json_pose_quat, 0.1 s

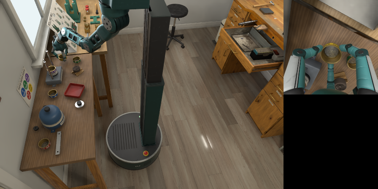R 512 -387 56, 12 -7 -99, -99 3 -13, 52, tips 0 -33 153, 30 18 152, -30 17 152. Base. Camera 83 871 1048, -10 -63 -77, -99 13 2
{"arm": {"position": [0.512, -0.387, 0.056], "rotation": [0.018, -0.691, 0.719, -0.069], "gripper": 0.052, "thumb": [0.000, -0.033, 0.153], "index": [0.030, 0.018, 0.152], "middle": [-0.030, 0.017, 0.152]}, "base": [0.000, 0.000, 0.000]}

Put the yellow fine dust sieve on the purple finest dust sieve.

{"arm": {"position": [0.494, -0.354, 0.079], "rotation": [0.020, -0.707, 0.704, -0.069], "gripper": 0.037, "thumb": [0.000, -0.018, 0.148], "index": [0.013, 0.007, 0.146], "middle": [-0.015, 0.009, 0.147]}, "base": [0.000, 0.000, -0.001]}
